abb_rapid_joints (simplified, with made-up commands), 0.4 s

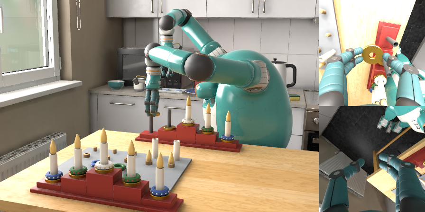R joints 151 77 -109 127 -48 81 133, 299 -173 250, -1 -1 -100, -42 91 0, 34, tips 0 -26 146, 12 24 146, -12 25 147. L joints 96 62 -65 114 -79 95 -38, 406 148 137, 1 1 -100, -38 -92 -1, 45, tips 0 34 145, 12 -28 146, -12 -28 146. Torso joints 475. Base. Camera 611 1651 467, -15 -97 -20, -99 15 1
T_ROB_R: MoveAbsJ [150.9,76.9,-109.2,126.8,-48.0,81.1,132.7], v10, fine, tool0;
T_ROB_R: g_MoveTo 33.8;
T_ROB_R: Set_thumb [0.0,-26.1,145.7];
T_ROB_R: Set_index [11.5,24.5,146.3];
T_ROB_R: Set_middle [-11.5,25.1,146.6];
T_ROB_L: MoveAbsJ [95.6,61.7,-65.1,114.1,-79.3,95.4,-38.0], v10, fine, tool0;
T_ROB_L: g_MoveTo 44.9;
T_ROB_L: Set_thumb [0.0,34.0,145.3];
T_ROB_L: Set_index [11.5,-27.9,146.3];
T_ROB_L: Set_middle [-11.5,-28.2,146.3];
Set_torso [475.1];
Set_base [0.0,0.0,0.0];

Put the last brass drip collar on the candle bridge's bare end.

T_ROB_R: MoveAbsJ [151.1,76.9,-109.1,126.8,-48.0,81.1,132.8], v10, fine, tool0;
T_ROB_R: Set_thumb [0.0,-25.5,145.6];
T_ROB_R: Set_index [11.5,24.6,146.2];
T_ROB_R: Set_middle [-11.5,25.2,146.5];
T_ROB_L: MoveAbsJ [98.5,51.7,-66.9,110.3,-80.7,94.9,-31.8], v200, fine, tool0;
T_ROB_L: g_MoveTo 30.0;
T_ROB_L: Set_thumb [0.0,27.5,144.4];
T_ROB_L: Set_index [11.5,-23.8,145.5];
T_ROB_L: Set_middle [-11.5,-24.3,145.5];
Set_base [0.0,-0.1,0.0];
